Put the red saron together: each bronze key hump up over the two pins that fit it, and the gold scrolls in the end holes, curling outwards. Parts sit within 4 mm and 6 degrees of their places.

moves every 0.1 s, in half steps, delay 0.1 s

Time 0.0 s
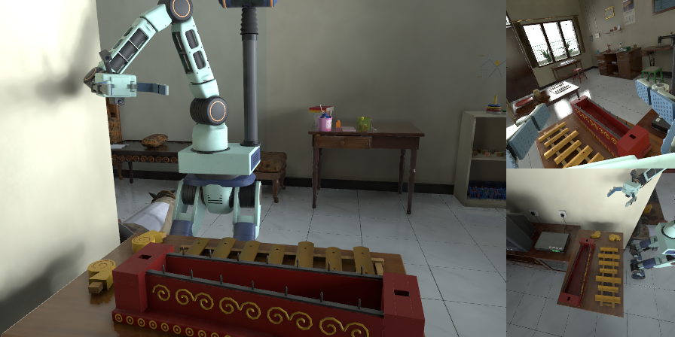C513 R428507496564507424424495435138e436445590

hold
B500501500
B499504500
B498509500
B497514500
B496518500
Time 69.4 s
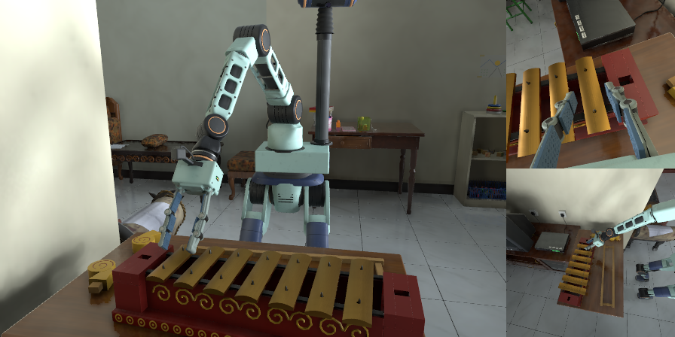C513 R458581442479574436405499530058e499475547

R457486580506482500500
R450496582506478498500
R446508582506478498500e415498576
R444514583506478498500e421504574
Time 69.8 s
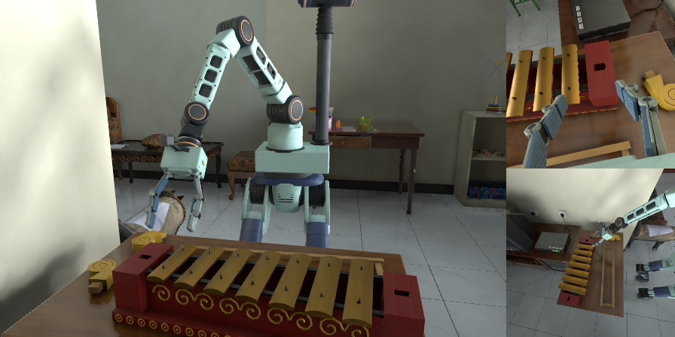C513 R449579459487577437402498517086e486468562

R446520584506478498500e429512569
R446526582504480498500
R448534580504480498500
R449538576504480498500
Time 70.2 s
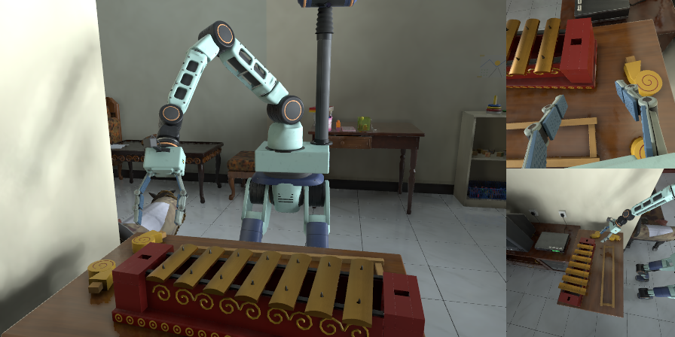C513 R437584478498579439400498502086e470471578

R451542574504480500500
R455542570502482500500
R463538560502486498500
R472528543502490498500
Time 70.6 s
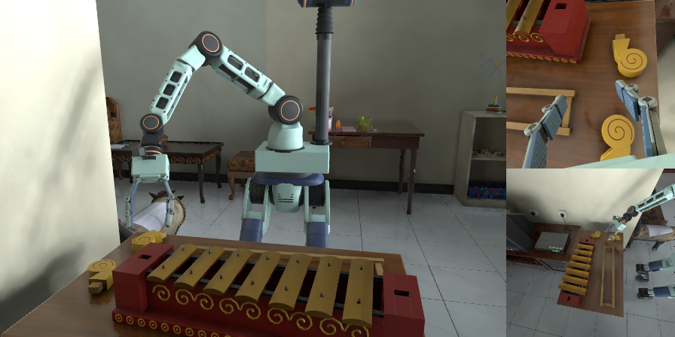C513 R427593494507581441401499487086e459478588

R485516523502494500500
hold
R500500500
hold
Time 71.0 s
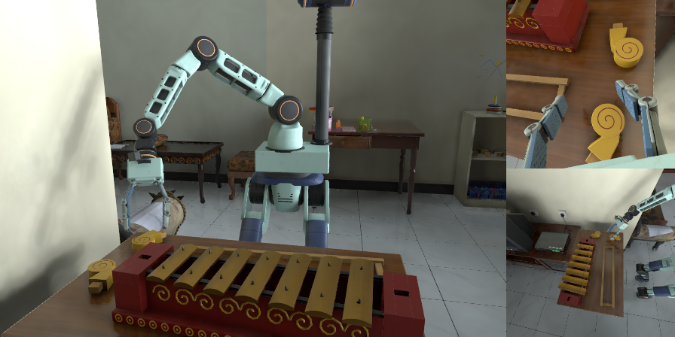C513 R425596498510581442401500483086e455481591

B501500500
R500500500 B508496500
B520490500
B534484500
B544479500
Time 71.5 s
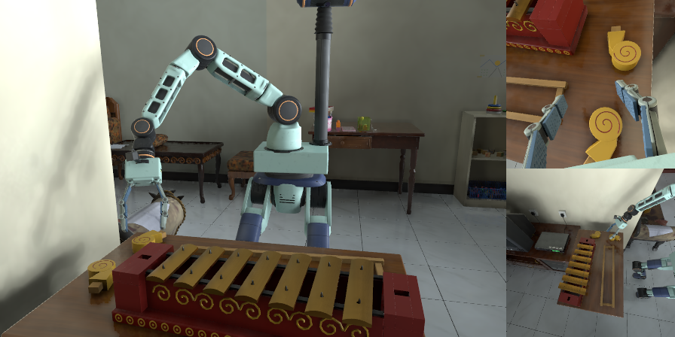C513 R422596495509581442401500483086e453481588

B549476500
B549476500
B544479500
B534484500
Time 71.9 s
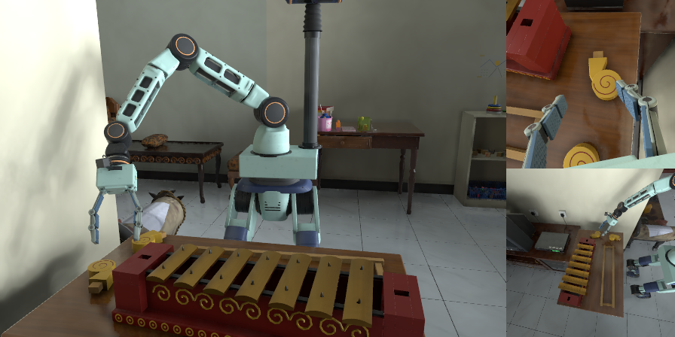C513 R409596476510581442401500483086e440481570

B520491500
hold
hold
hold
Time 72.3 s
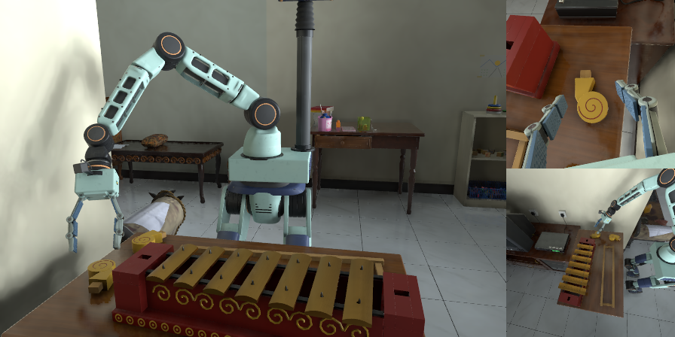C513 R402596467510581442401500483086e434481560

hold
hold
hold
R502524508
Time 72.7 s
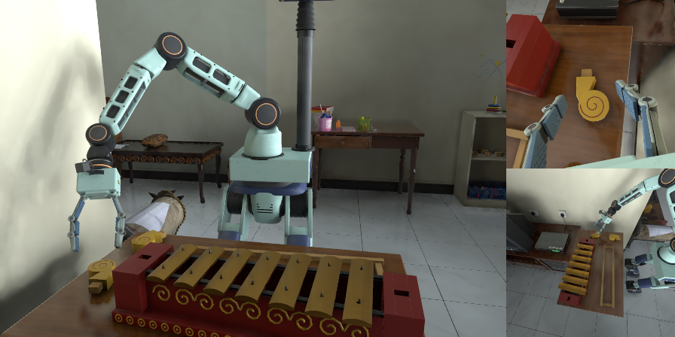C513 R403596468510581442401500483086e434481561

R505548514
R503558512
R502552508
R502548504
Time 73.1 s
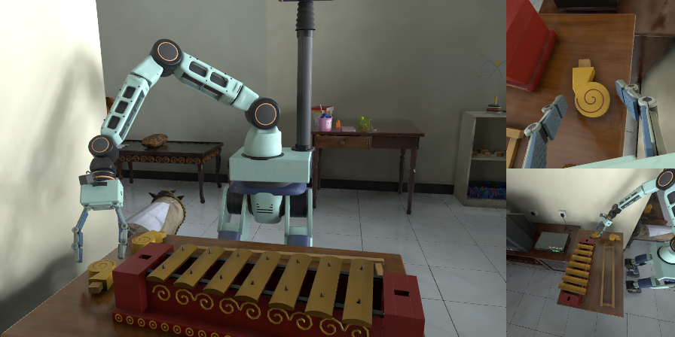C513 R403606470510581442401500483086e430486562

R500542500
R500524498
R500508500
hold
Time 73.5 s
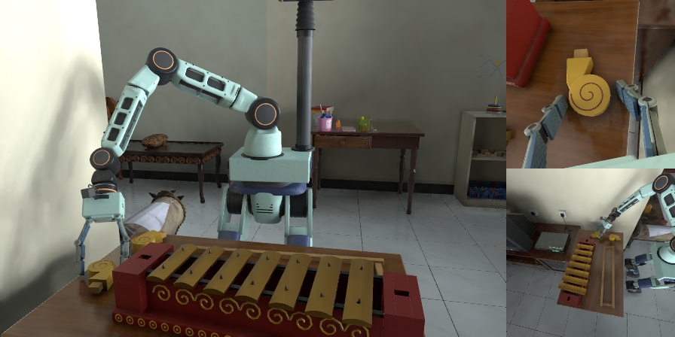C513 R404613470510581442401500483086e427492561

hold
R500500500500502500461
hold
hold
hold
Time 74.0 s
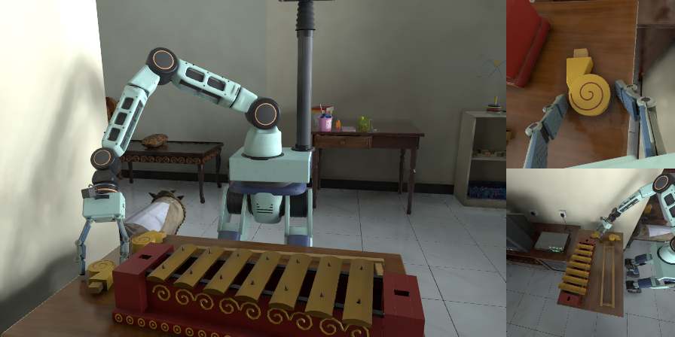C513 R404613470509581442401500484080e427492561

hold
hold
hold
hold
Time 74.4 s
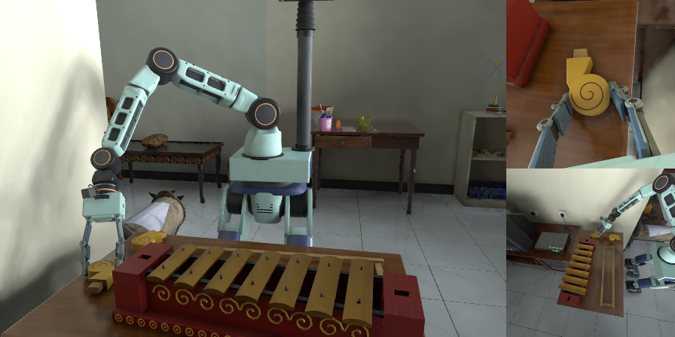C513 R404613470509581442401500484062e427492561

R500466500
R502430500498498500500
R508410496498488510500
R518410489497478522500
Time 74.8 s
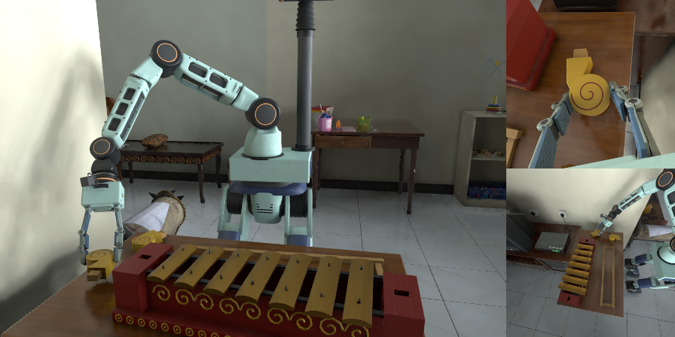C513 R404603470509581442401499483062e430486562

R525420483494466534500
R531436481492458544500
R531444479492454548500
R533444479492454548500
